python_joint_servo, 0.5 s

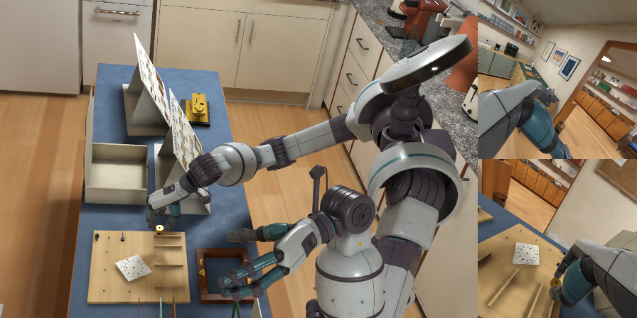R joints 50 22 -51 106 18 -82 43, 681 28 91, 4 1 -100, 98 21 4, 10, tips 22 36 153, 23 77 155, 9 55 82. L joints 29 52 42 135 25 -104 91, 470 636 609, 90 3 -44, -2 -99 -11, 119, tips 21 14 152, 30 -130 154, 6 -130 154. Torso joints 552. Base. Camera 520 1418 1396, -3 -81 -58, -99 -7 15
right.servo_j([0.867, 0.385, -0.896, 1.846, 0.319, -1.435, 0.758])
right.gripper.move(0.010)
right.move_thumb(0.022, 0.036, 0.153)
right.move_index(0.023, 0.077, 0.155)
right.move_middle(0.009, 0.055, 0.082)
left.servo_j([0.501, 0.907, 0.729, 2.356, 0.433, -1.818, 1.582])
left.gripper.move(0.119)
left.move_thumb(0.021, 0.014, 0.152)
left.move_index(0.030, -0.130, 0.154)
left.move_middle(0.006, -0.130, 0.154)
torso.move(0.552)
base.move(0.000, 0.000, 0.000)

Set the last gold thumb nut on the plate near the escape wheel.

right.servo_j([0.889, 0.381, -0.882, 1.866, 0.338, -1.475, 0.753])
right.gripper.move(0.000)
right.move_thumb(0.022, 0.042, 0.152)
right.move_index(0.024, 0.071, 0.154)
right.move_middle(0.009, 0.054, 0.082)
left.servo_j([0.501, 0.907, 0.730, 2.356, 0.433, -1.818, 1.582])
